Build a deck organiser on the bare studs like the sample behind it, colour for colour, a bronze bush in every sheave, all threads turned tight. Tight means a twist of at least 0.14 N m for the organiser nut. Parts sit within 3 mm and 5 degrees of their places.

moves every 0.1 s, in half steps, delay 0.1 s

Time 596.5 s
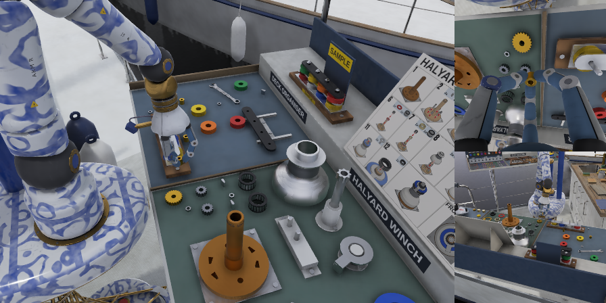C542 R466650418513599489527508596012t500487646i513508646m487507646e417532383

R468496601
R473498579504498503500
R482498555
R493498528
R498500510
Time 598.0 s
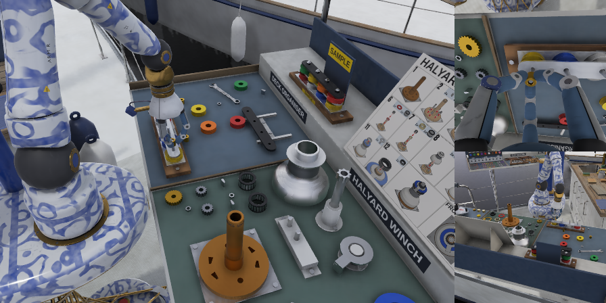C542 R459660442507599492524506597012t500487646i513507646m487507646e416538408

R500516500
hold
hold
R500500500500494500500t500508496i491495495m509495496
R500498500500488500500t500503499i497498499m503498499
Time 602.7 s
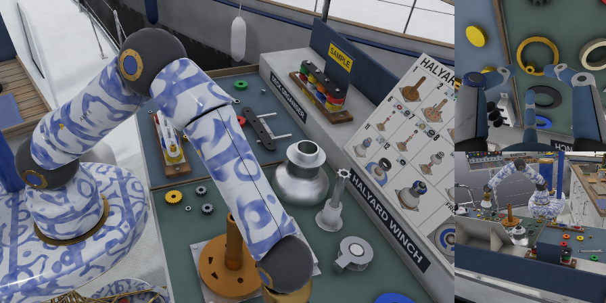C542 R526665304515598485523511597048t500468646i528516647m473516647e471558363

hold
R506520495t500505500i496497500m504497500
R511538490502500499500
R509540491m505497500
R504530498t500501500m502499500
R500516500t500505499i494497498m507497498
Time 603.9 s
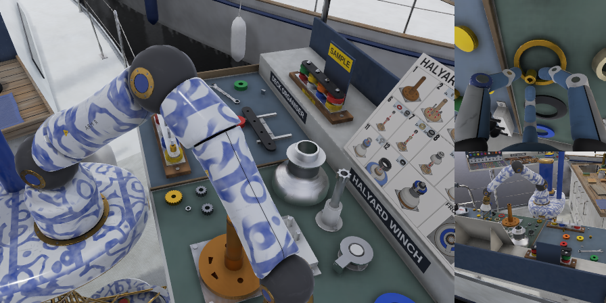C542 R528673303515598486523510597031t500476647i520512646m481511646e475563360

Rt500506500i496497500m505497500
Rt500505500i496497500m505497500
Rt500505500i496498500
Rt500505500i496498500m501500500
Rt500505500i496498500m500500499
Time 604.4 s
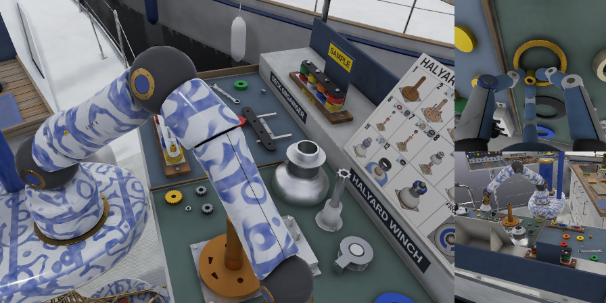C542 R528674303515598486523510597019t500483647i516509647m485509647e475563360

R500498500t500501499i499499499m503498498
R500492500t500504497i494496496m509494495
R501480502t500507496i490494494m513492494
R501462511m511494495
R501446526
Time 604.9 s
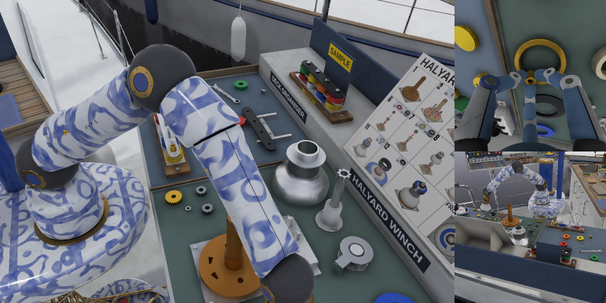C542 R528672303515598486523510597014t500486646i514507646m487507646e474562360

R501442553e477466551
R503444581t500507497i490495495
R505448595t500508496i488495494m511494495
R502452598t500509495i487494493m512493494
R498458598t500510495
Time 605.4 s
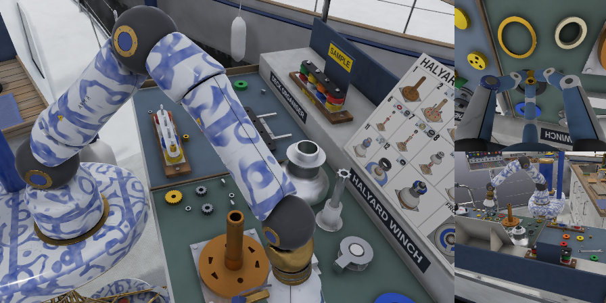C542 R529657319516598486523510597013t500486646i514507646m488507646e467552373

R494460600i487493493
R488464601t500509496
R482468602e451476550
R475472601e446476545
R468474601e442476536
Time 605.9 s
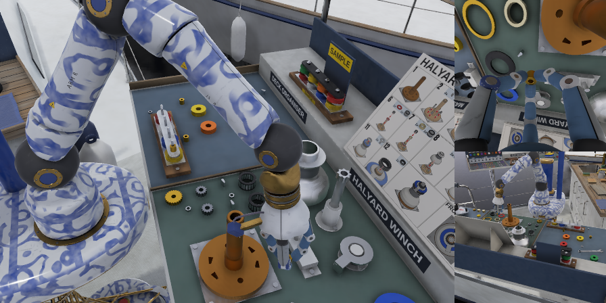C542 R526647346516598486523510597013t500487646i513507646m488507646e454544388

R463478599
R460482598
R458486598
R452490596
R450494595
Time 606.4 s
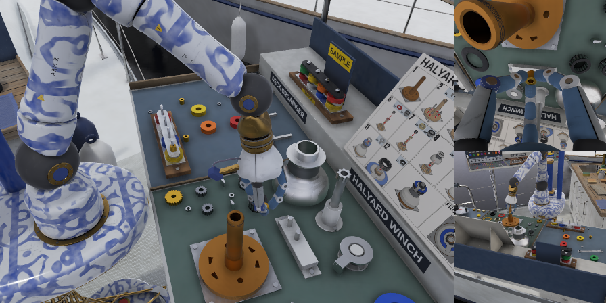C542 R516642373516598486523511597013t500487646i513507646m488507646e438538394

R447498594
R444504591e459492502
R441508590e462494505
R438510589
R436512585
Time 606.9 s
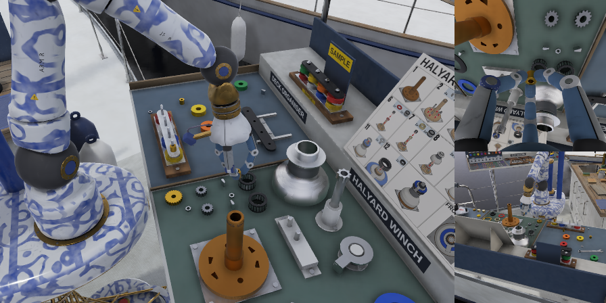C542 R502642398516598485523511597013t500487646i513507646m488507646e426535395

R433514583
R434514584
R434512584
R431510584
R431510584e475504527
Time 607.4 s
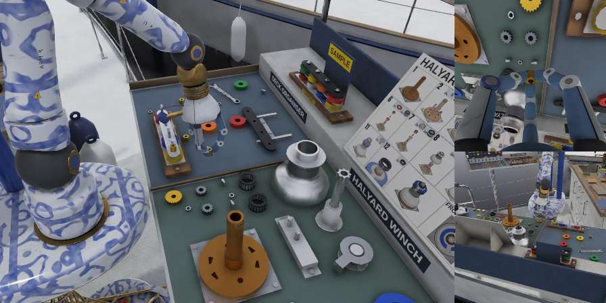C542 R484645421516598485523511597013t500487646i513507646m488507646e419534397

R433510583
R431508584
R432508581i486494493
R434506580
R436506575
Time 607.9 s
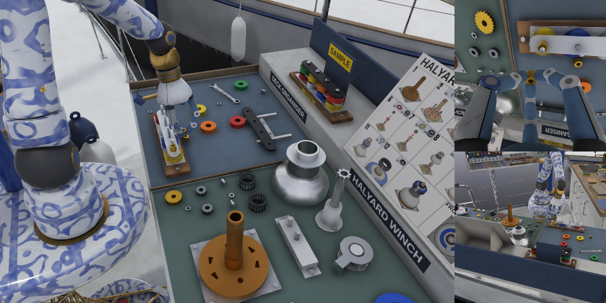C542 R464648445516598485523511597013t500487646i513507646m488507646e411537407

R450506559
R467504538
R484502518
hold
hold
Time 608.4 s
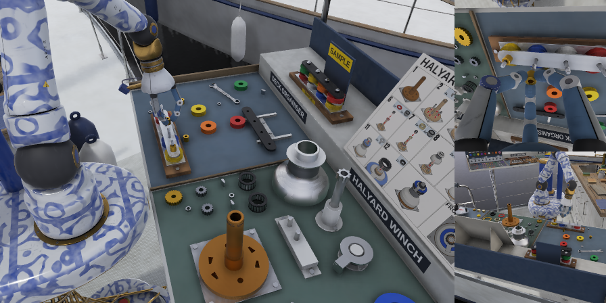C542 R454649457516598485523511597013t500487646i513508646m488507646e409539412

hold
hold
R502502499506498499500
R501506497511498499500
R500508496513500498500
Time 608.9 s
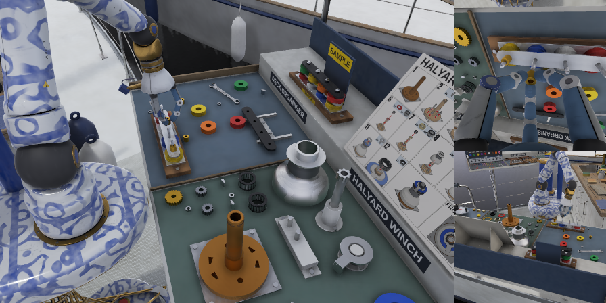C542 R455649457516598487523509597013t500487646i513508646m488507646e409539411

R498508496512500497500
R499512498e493500499
R501520497
R500534500
R500544500
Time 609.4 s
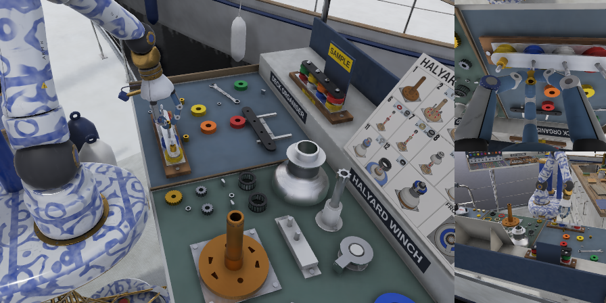C542 R455653457517598495522501597013t500487646i513508646m488507646e408538409

R500542500
R502530499
R500514500
R500504500
hold
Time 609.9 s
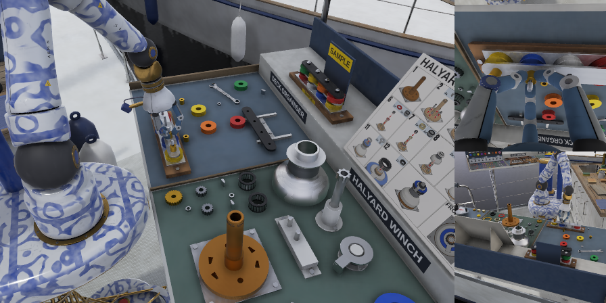C542 R455662457517598494522502597013t500487646i513508646m487507646e409541416

hold
R500500500500494500500t500505498i493496497m506496497
R500498500500488500500t500501500i499500500m501500500
R500488500t500499500i501501500m499501500
R500474500t500498500i501501500m499501500
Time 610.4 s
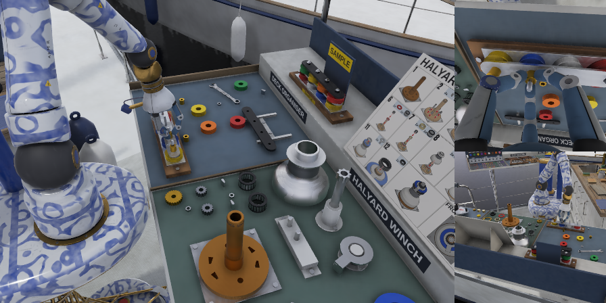C542 R455661457518598496517501598015t500486647i514508647m487508647e409541415

R500450500501500502500t500498499i501501499m498501499
R503432501t500498499i502501499m498501499
R512442507503504505500t500494500i505503500m494503500
R524470517502508508500t500494501
R540510532503510512500t500495501
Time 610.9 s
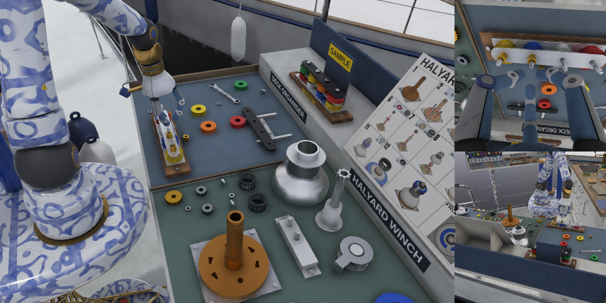C542 R456648458515599497519500598023t500481646i517510646m483510646e410537406

R547544539505512515500
R550564540506514517500e539548583
R545568534505512515500
R528556522502508510500
R513540509503504505500
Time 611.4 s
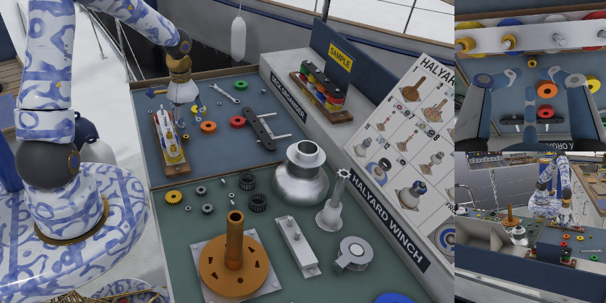C542 R467661467501600499529501596030t500477647i520511646m480511647e419546423

R504522503
R500508500502500499500
hold
hold
R502522499
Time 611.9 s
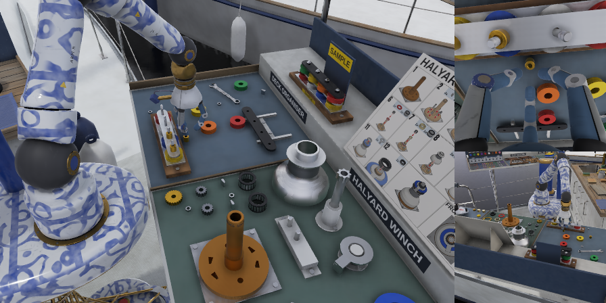C542 R468665468500600500530500595030t500477647i520511646m480511647e422550427

R501544497
R499544498
R498530501
R500516500
hold
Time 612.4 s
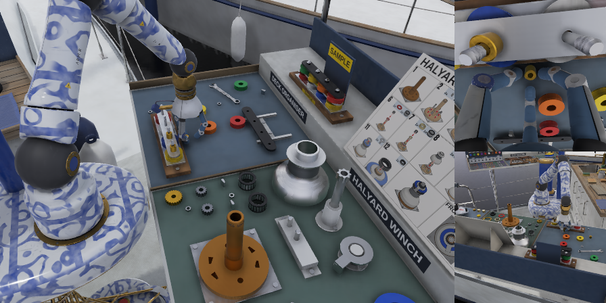C542 R468674468500600500530500595030t500477647i520511646m480511647e425553431

hold
hold
Rt500505501i497498501
hold
Rt500505500
Rt500504499i497498500
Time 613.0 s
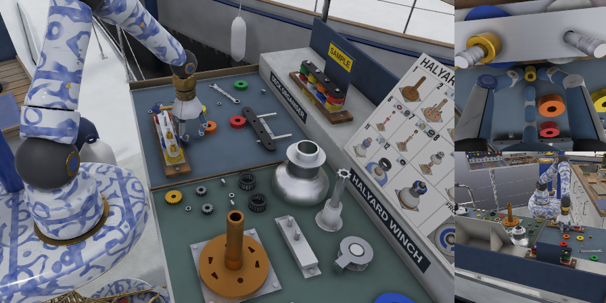C542 R468674468500600500530500595025t500481648i518510647m480511647e425553431

Ri497498500
Rt500504499
Rt500505498i497498500
Rt500506498i497497500
Ri498497500
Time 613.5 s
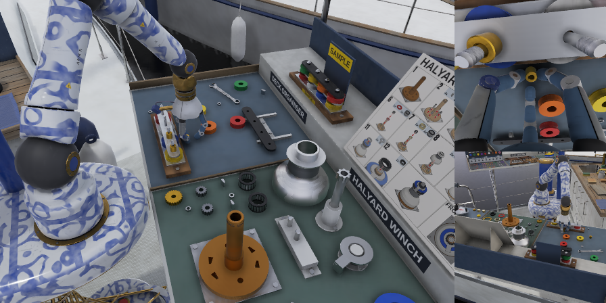C542 R468674468500600500530500595022t500484647i516510648m480511647e425553431

Rt500505498i498496500
Rt500503498i499495500
hold
R502500499
R510500502
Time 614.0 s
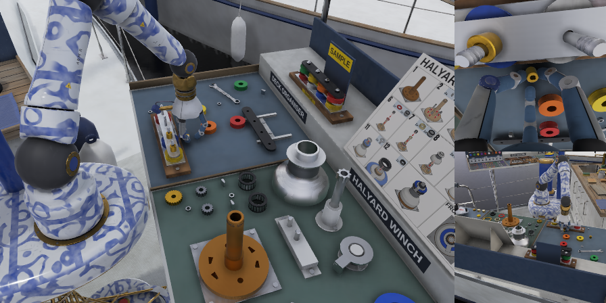C542 R468674468500600500530500595022t500486646i517510650m480511647e425553431

R517502503
R520502504
R517502503t500499501
R512502503t500498502
Rt500497502
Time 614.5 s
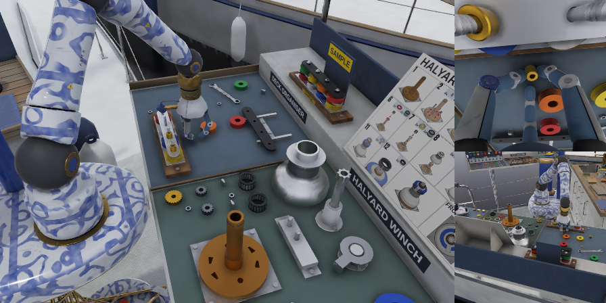C542 R472674469500600500530500595024t500484647i520508650m480511647e427554432

Rt500499501
Rt500502499
Rt500505498
Rt500507496
Rt500507496
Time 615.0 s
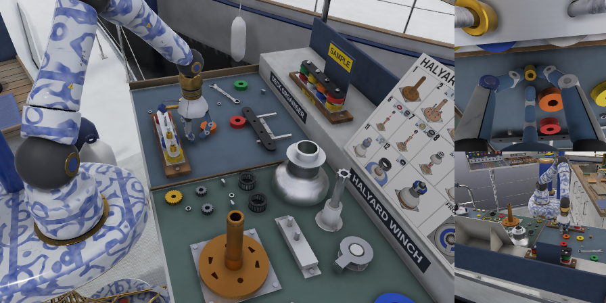C542 R472674469500600500530500595024t500483648i519507650m480511647e427555432

Rt500507496
R500502500500498500500t500502499i498499500
R500502500500492500500t500498501i499500500
R501502502500490500500t500497502i501500500m499501500
Rt500497501i502500500m498501500
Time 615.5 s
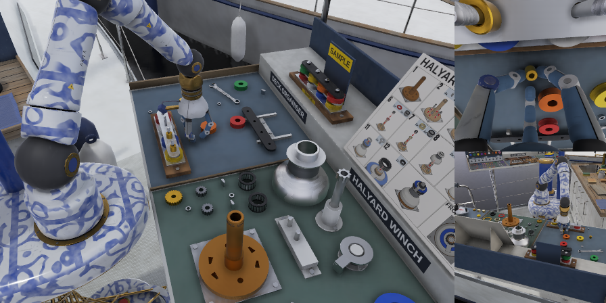C542 R472674469500600500527500596024t500484647i518508650m480511647e428555431

R497502499t500498500i503501500m497502500
R492500497499504498500t500497500i504502500m497502500
R488500497499508498500t500493499i509506498m495503500
R488500497500508500500t500494499i507506497m497502500
R492500497t500497499i504505497m499500500
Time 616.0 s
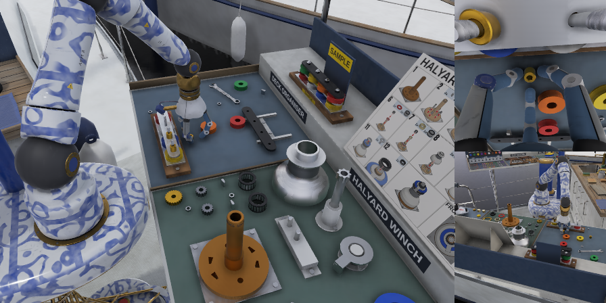C542 R471674468500600500529500596035t500477647i523510648m476514647e427554431

R496500497500502500500i498501499m502499500
Rm504498500
Ri496498500m504498500
hold
hold
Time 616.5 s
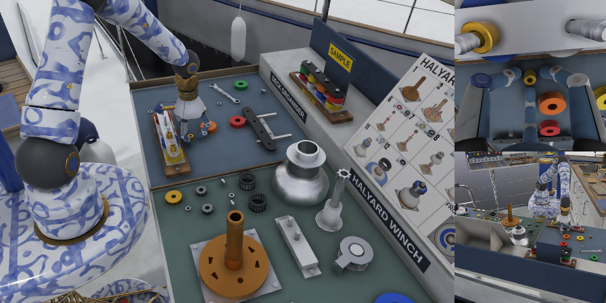C542 R470674468500600500530500595034t500476646i522512647m478513647e426554431

R497500499500494500500t500502500i498499500m502499500
R495500498500490500500t500504500i496498500m504497500
R496498497500498500500t500504500i496498500
R499498498500508500500t500504500i496498500m504497500
Rt500504500i496498500m505498500
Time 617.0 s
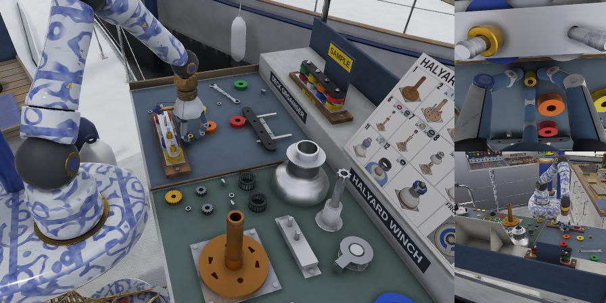C542 R469674468500600500528500596025t500479646i518510646m482510647e426553431

Rt500504500i496498500m505498500
Rt500504500i496498500m505498500
Rt500504500i496498500m505497500
Rt500504500i499500500m501499500
Rt500502499i496498498m504497498
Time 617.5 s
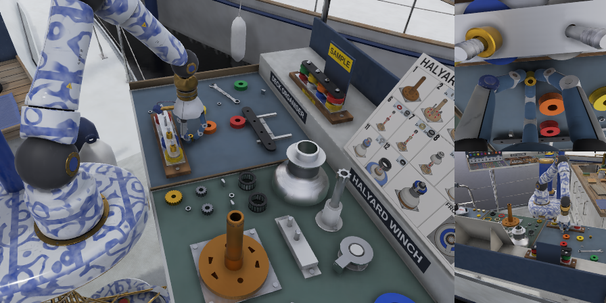C542 R469674468500600500530500595015t500484647i514508647m487508648e426553431

R500492500t500506496i491494494m509495494
R500482500t500509495i486491492m515492491
R497460499t500510495e484482485
R492440502500498500500i487493493e476474474
R471426505500494500500e469466462
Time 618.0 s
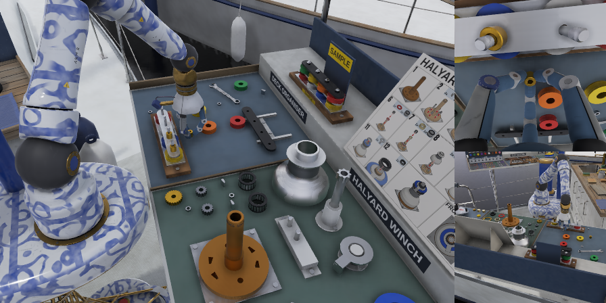C542 R469668468500600500530500595013t500485646i513507646m488506646e424551429

R451422510500492500500e461464454
R434430511500494500500
R431446513498494501500
R442468512
R458484509
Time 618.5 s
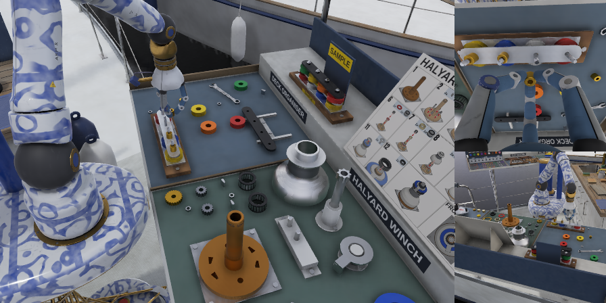C542 R454651471500600500524500597013t500485646i513507646m488507646e414543418

R478494504
hold
hold
hold
R500508500
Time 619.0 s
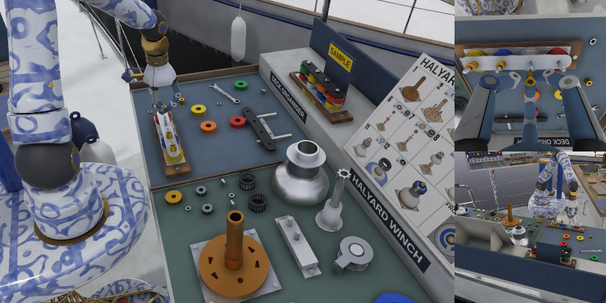C542 R450650471500600500524500597013t500485646i513507646m488507646e412541416

R500518500
R500522500
R500522500502498499500
R500532500
R500544500
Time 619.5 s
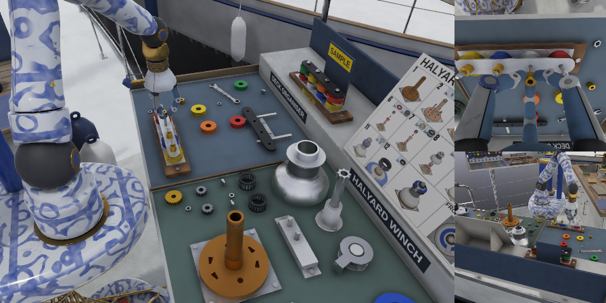C542 R450656472500600500523500597013t500485646i513507646m488507646e413543419

R500542500
R499530498
R502514499
R500504500i488492493
hold
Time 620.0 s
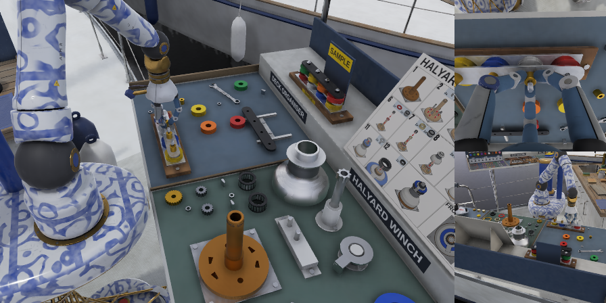C542 R450663471500600500524500597013t500485646i513507646m488506646e414546423

hold
R500500500500494500500t500507497i491494495m510495495
R500498500500490500500t500502499i497498499m504498499
R500488500500492500500t500499500i500501500m499500500
R500474500t500499500i501501500m499501500
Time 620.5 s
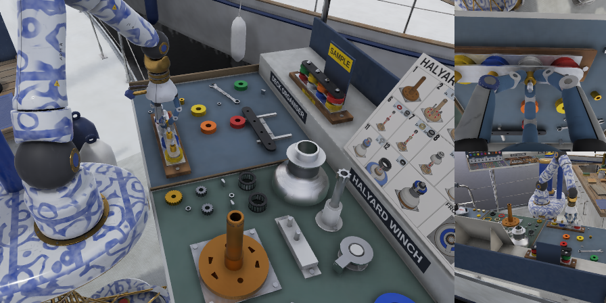C542 R450662471500600500519500598014t500485646i513507646m488507647e414546422

R500448500t500498500i501501500m499501500
R500428504t500498499i502501499m498501499
R503440525t500494500i505503500m494503500e491494491
R507468548t500489500i510506500m489506500
R510502573498502501500t500487501i512507501m487508501
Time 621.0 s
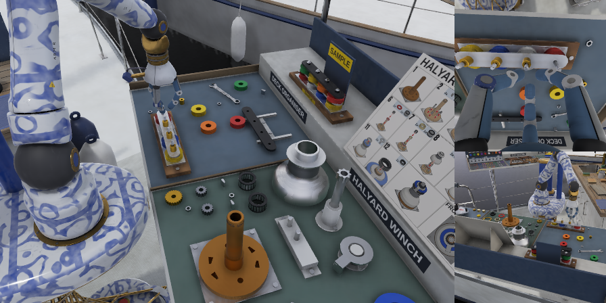C542 R450649475500600501519499598023t500480646i517510646m484509646e413542417

R513526584m490506500
R512538592500502500500
R513540593502502499500t500498500
R513540593
R512540592503502501500
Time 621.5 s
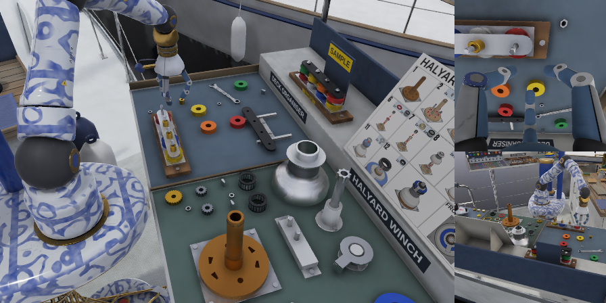C542 R454656498500600499520501598048t500468647i527516647m472516647e415555435

R512540590
R511536583e519582553
R508528565
R506518541502502499500
R505508520
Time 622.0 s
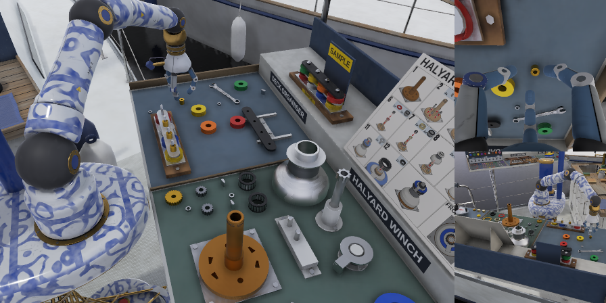C542 R457665518500600499521501598048t500468647i527516647m472516647e421576450

R502504508
hold
hold
R500522500t500503500i497498500m502499500
R500542500t500505500i495497500m504498500
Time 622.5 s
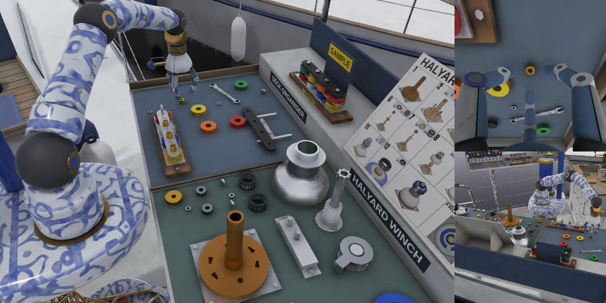C542 R457666520500600500522500598048t500468647i527516647m472516647e422579451

R500544500t500505500
R499530498t500505500i495497500m504498500
R499516498t500505500i495497500m504498500
Rt500505500i495497500m504498500
Rt500505500i495497500m504498500
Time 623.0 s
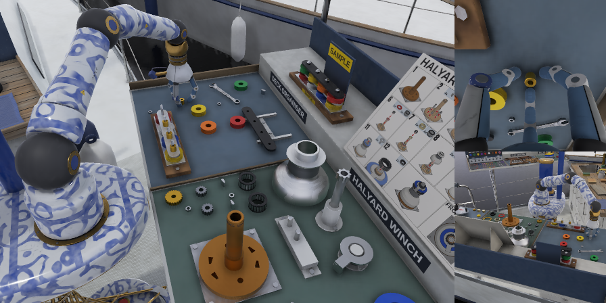C542 R457675520500600499522501598034t500476647i520512647m477513647e422583453

Rt500505500i495497500m504498500
Rt500505500i495497500m504498500
Rt500505500i495497500m504498500
Rt500505500i495497499m504497500
R500498500t500505500i495497499m504497500
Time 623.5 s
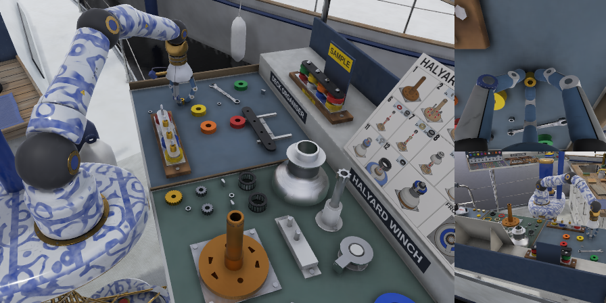C542 R457675520500600500522500598019t500483647i514508647m483510647e423583453

R500490500t500505500i497498500m504497500
R500478500t500499500i499500500m502499500
R500456496t500504498i494496497m506497497
R496436486t500508495i489493493m511494494
R486430460m510495495
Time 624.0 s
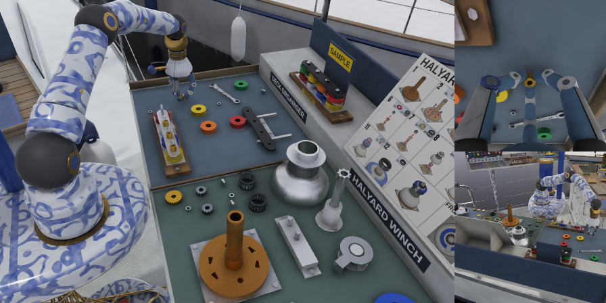C542 R457668520500600500522500598014t500485647i512507647m485508647e422580451

R476436432m509495495
R470444414e459406437
R469454406500500500500t500509496i489493493m511494494e461414432
R468464404t500510495i487492492m512493493e468424429
R470472408t500511495m513493493
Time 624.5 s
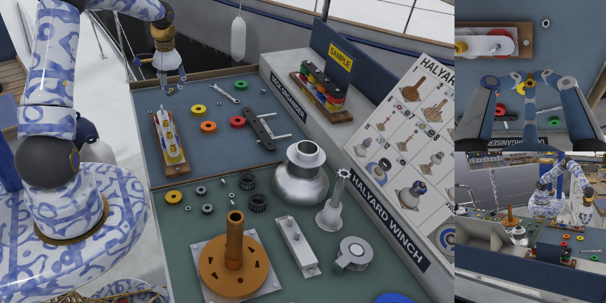C542 R450653500500600501522499598013t500486646i511506646m486508646e414558437

R476484427
R485494450m512493493
R492498475
R497498493t500509496i489493494m510494495
Rt500507497i491494495m508495496
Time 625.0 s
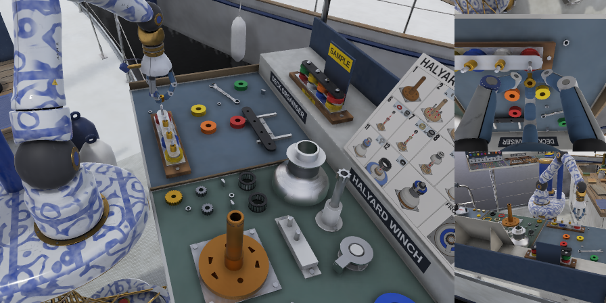C542 R445650486500600501522499598012t500486646i511506646m486508646e410547424

R500500500498500501500
hold
R500502500
R498508501498500501500
R498516501
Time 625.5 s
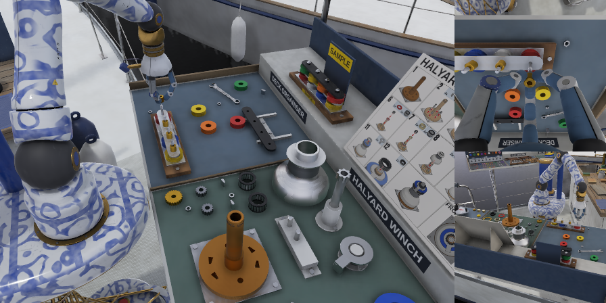C542 R445650486500600500522500598013t500486646i511506646m486508646e410547425

R498520501
R499522498
R499532498
R500544500
R500540500
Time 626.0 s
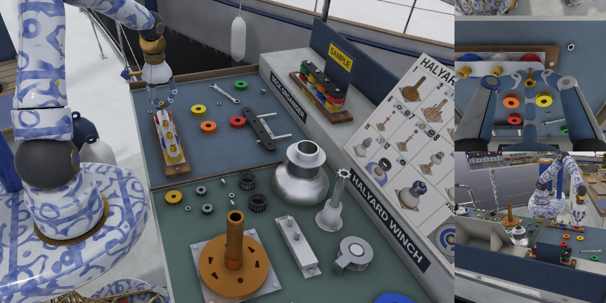C542 R445657486499600499522501598013t500486646i511506646m486508646e411549428

R500530500
R500514500
hold
R499500498
hold
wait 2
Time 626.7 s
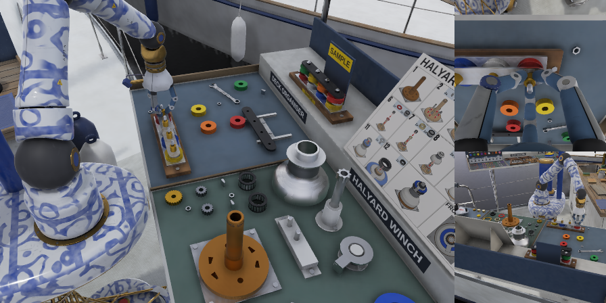C542 R445663486499600499522501598013t500486646i511506646m486508646e411552431

R500502500
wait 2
R499502498500494500500t500507497i492495496m507496497
R499500498500488500500t500502499i497498499m502498499
R500488500t500499500i501500500m499500500
R500472500500496500500t500498500i501500500m499501500
R502444499500494500500t500498500i502501500m499501500e492482479
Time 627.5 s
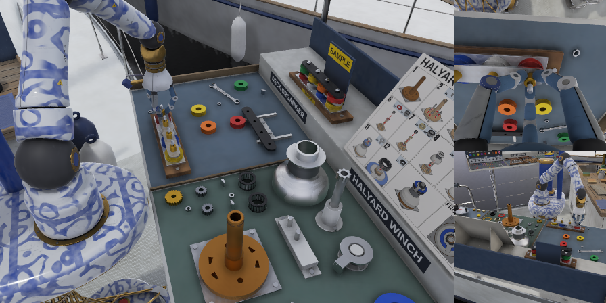C542 R445662486499600499517501599015t500485647i512507647m485508647e412551430

R506428499500490500500t500498500i502501500m498501500
R527440501500480500500t500494500i506504500m495503500
R550466503500472500500t500489500i511506500m491506500
R569496505500468500500t500485500i514509500m487508500
R578516505500464500500t500483500i516510500m484509500
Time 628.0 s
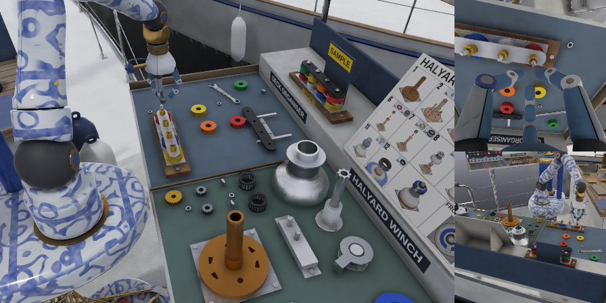C542 R450648486500600500503500600027t500478647i517510647m480511647e414547425

R580524506500464500500t500482500i517510500m483510500
R580526504500464500500t500483500i516509500m484509500
R579526503500464500500m490506500
R579526503502464499500m496503500
R580526504502464499500e547534520
